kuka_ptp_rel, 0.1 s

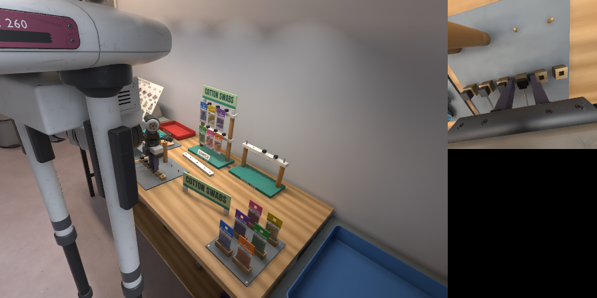R joints -97 81 102 129 105 86 163, 550 180 818, 0 -1 -100, -29 -96 1, 34. Torso joints 657. Base. Camera -124 -494 1404, 81 37 -45, 46 -88 10

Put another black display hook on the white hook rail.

GRIP(0.0)
